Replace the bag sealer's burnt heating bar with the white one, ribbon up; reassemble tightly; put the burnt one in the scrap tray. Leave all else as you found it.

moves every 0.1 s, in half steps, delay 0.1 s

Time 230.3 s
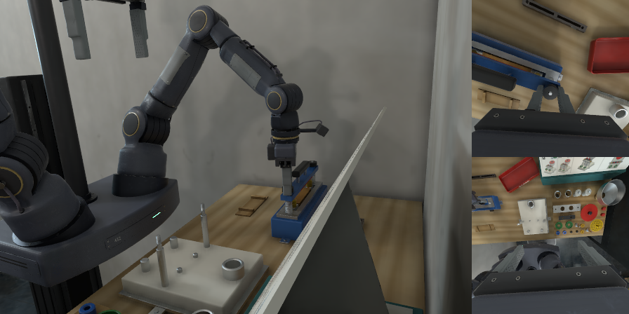C515 R457494389500600500456500410110e383459393 L529580458500600500461500408028e486475504

L498500501500608500500
L498500501500610500500
L497500500500608500500
L497500500500610500500
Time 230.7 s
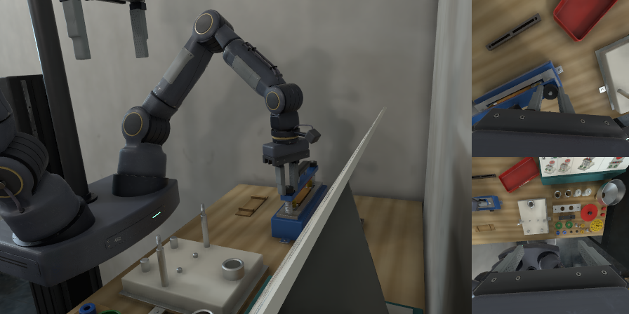C515 R457494389500600500456500410110e383459393 L529580458500600500406500466028e489477509

L497500500501608502500
L497500500501610502500
L497500500501610502500
L497500500500608503500
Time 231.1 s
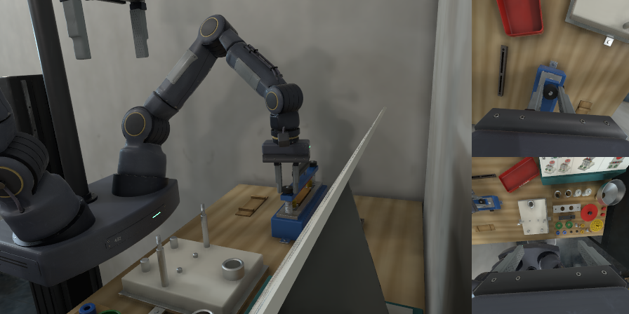C515 R457494389500600500456500410110e383459393 L529580458501600500407500536028e491479512

L498500501500602503511
L498500501500562500500
L498500501500524500500
hold
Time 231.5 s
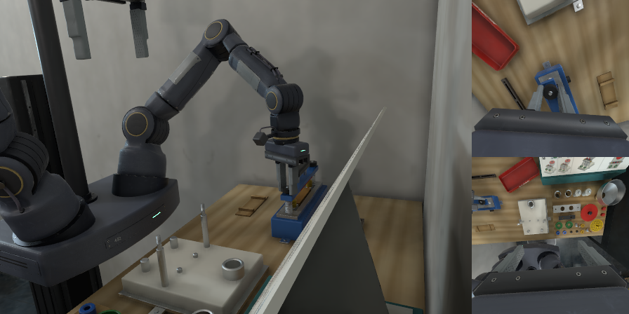C515 R457494389500600500456500410110e383459393 L529580458500600500443500582035e493482516

L497500500500492500500
L497498500500454500500
L497498500500412500500
L498498501500392500500
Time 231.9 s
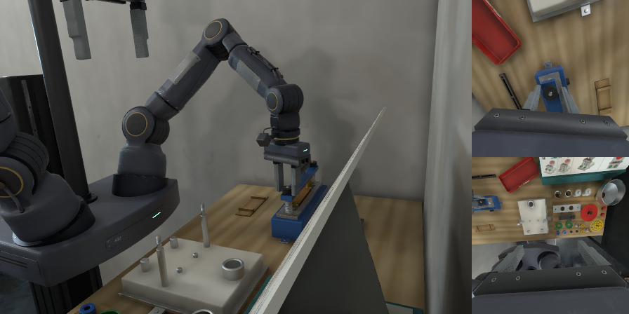C515 R457494389500600500456500410110e383459393 L529580458500600500426500567039e493482515

L498498501500390500500e491490482
L498498501500392500500
L498498501500388500500
L497498500500390500500
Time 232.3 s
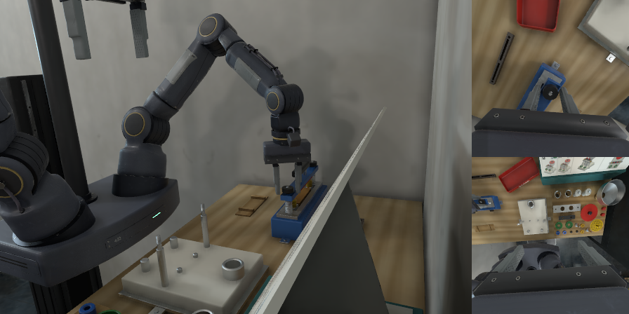C515 R457494389500600500456500410110e383459393 L529580458500600500400500490039e490479511

L497498500500392500500
L498498501500392500500
L498500501500390500500
L498500501500392500500
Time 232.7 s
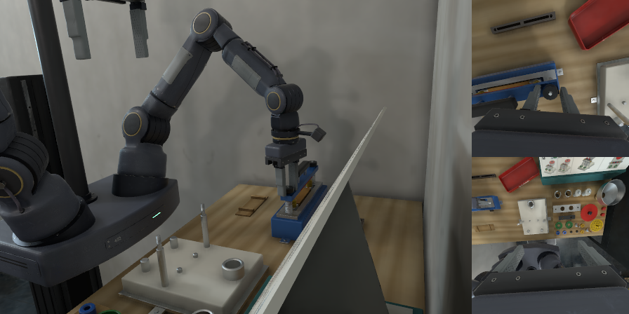C515 R457494389500600500456500410110e383459393 L529580458500600500439500421039e487476506

L498498501500390500500
L497498500500390500500
L497498500500390500500
L498498501500390500500
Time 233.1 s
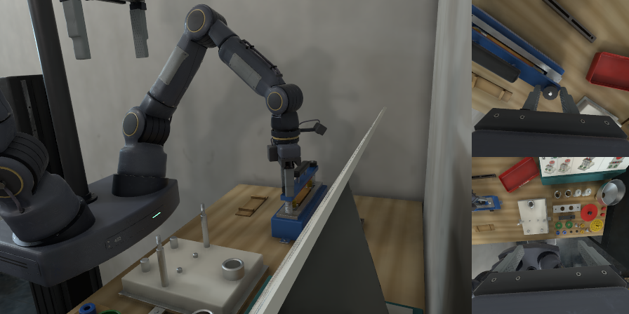C515 R457494389500600500456500410110e383459393 L529580458500600500516500401039e484474500

L498500501500392500500
L498500501500390500500e489496476
L498498501500390500500
L498498501500390500500
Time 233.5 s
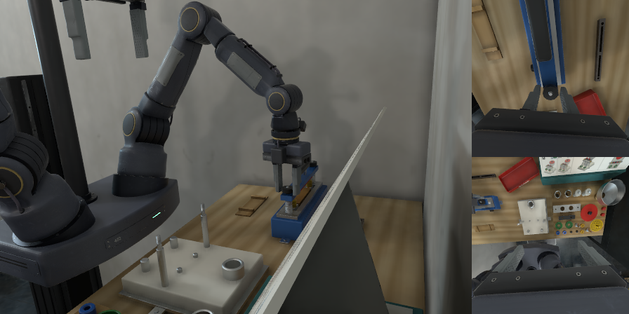C515 R457494389500600500456500410110e383459393 L529580458500600500589500454039e480472493

L499498498500390500500
L498498501500390500500
L498500501502390499500
L498500501502390499500
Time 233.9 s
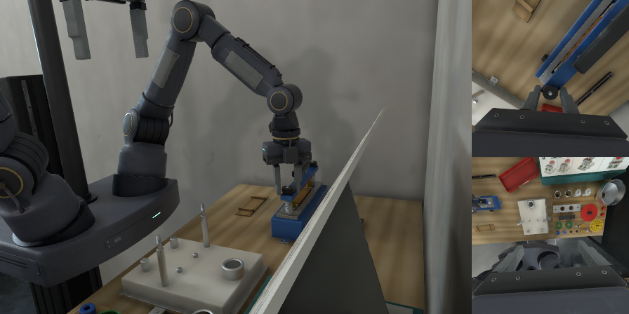C515 R457494389500600500456500410110e383459393 L529580458500600500594500534039e476471485

L498498501500398500482
L498498501500438500500
L498498501500478500500
hold
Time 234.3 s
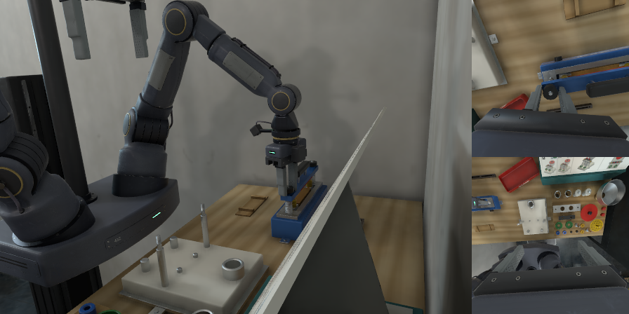C515 R457494389500600500456500410110e383459393 L529580458500600500567500574029e473472481

hold
hold
hold
L498498501500500500490
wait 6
L498500501500548500500
L498500501500594500500
L498500501500612500500e522500544
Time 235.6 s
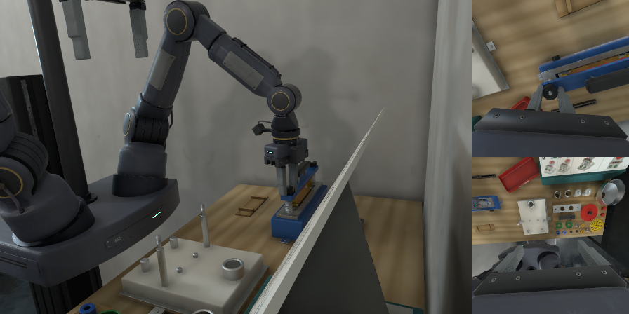C515 R457494389500600500456500410110e383459393 L529580458500600500588500548029e475471484

L498500501500614500500
L498500501500612500500
L498500501498610501500
L498500501498610501500
